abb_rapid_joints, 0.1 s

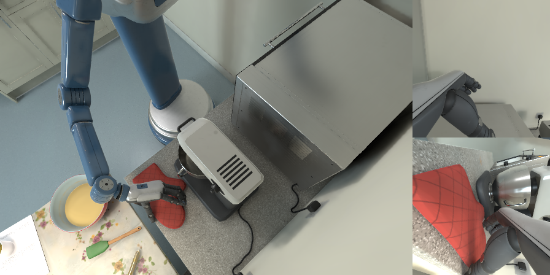R joints -7 37 24 83 87 -63 -122, 632 -652 932, 66 -16 -74, 30 95 6, 131, tips 21 -8 177, 29 142 179, 6 145 178, -18 141 173, -39 139 150. L joints 56 18 -7 104 51 -89 43, 825 137 1547, 18 -71 -68, -97 0 -26, 136, tips 21 15 175, 30 -148 177, 6 -149 178, -18 -150 173, -40 -147 146. Torso joints 611. Camera 870 -598 1950, -28 28 -92, 78 62 -5
T_ROB_R: MoveAbsJ [-7.5,36.9,23.8,83.1,87.2,-62.6,-122.2], vmax, fine, tool0;
T_ROB_R: g_MoveTo 130.6;
T_ROB_R: Set_thumb [21.3,-8.4,177.3];
T_ROB_R: Set_index [29.5,142.4,178.8];
T_ROB_R: Set_middle [5.7,144.5,178.4];
T_ROB_R: Set_ring [-17.6,141.1,172.6];
T_ROB_R: Set_little [-38.8,138.8,150.0];
T_ROB_L: MoveAbsJ [56.3,17.9,-6.5,103.5,50.9,-88.5,42.6], vmax, fine, tool0;
T_ROB_L: g_MoveTo 136.3;
T_ROB_L: Set_thumb [21.3,15.4,175.3];
T_ROB_L: Set_index [29.9,-148.4,177.0];
T_ROB_L: Set_middle [5.7,-149.0,177.9];
T_ROB_L: Set_ring [-17.8,-149.9,172.6];
T_ROB_L: Set_little [-39.9,-147.0,145.9];
Set_torso [610.6];

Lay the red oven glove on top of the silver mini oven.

T_ROB_R: g_MoveTo 122.1;
T_ROB_R: Set_thumb [21.4,-4.9,177.9];
T_ROB_R: Set_index [29.5,139.8,178.9];
T_ROB_R: Set_middle [5.7,142.4,178.0];
T_ROB_R: Set_ring [-17.6,139.4,172.6];
T_ROB_R: Set_little [-39.7,137.5,150.5];
